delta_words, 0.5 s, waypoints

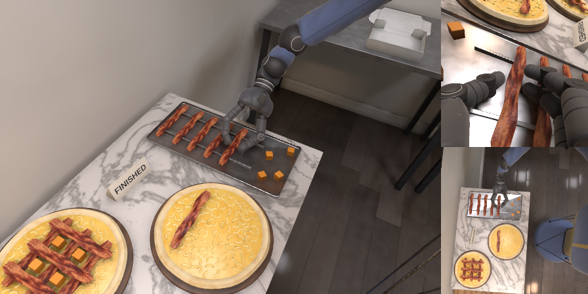R 90 672 668, -41 58 -70, -91 -29 30, 26, tips 0 -25 177, 15 23 178, -15 24 178. Base. Camera 702, 5 72 69, 100 -6 0

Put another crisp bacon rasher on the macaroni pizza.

R right 0 tipaway 0 close 12t500506500i500493500m500494500 B500500500
